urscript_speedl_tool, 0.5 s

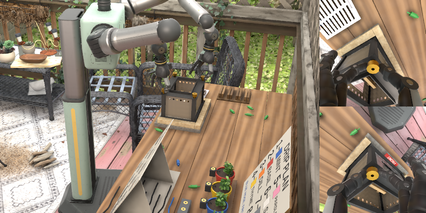R 35 914 1899, 11 99 9, -52 -2 85, 18, tips 0 -19 144, 23 78 145, 0 16 145, -23 77 145. L 252 914 2066, -13 99 -9, 62 1 -79, 19, tips 0 20 144, 23 -78 145, 0 -17 146, -23 -79 145. Base. Camera 1113, 1 47 88, 100 -2 0

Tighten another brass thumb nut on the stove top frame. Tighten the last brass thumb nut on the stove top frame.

speedl(in_tool([-0.001, 0.000, 0.000, 0.00, -0.01, 2.05]), a=5) # right
rq_move(248) # right
set_thumb([0.000, -0.007, 0.004]) # right
set_index([0.000, 0.000, 0.000]) # right
set_middle([0.000, 0.003, 0.004]) # right
set_ring([0.000, 0.000, 0.000]) # right
speedl(in_tool([0.002, 0.000, 0.001, -0.02, 0.01, 2.05]), a=5) # left
rq_move(247) # left
set_thumb([0.000, -0.002, -0.001]) # left
set_index([0.000, 0.000, 0.000]) # left
set_middle([0.000, -0.002, 0.001]) # left
set_ring([0.000, 0.000, 0.000]) # left
set_base([0.000, 0.000, 0.000])
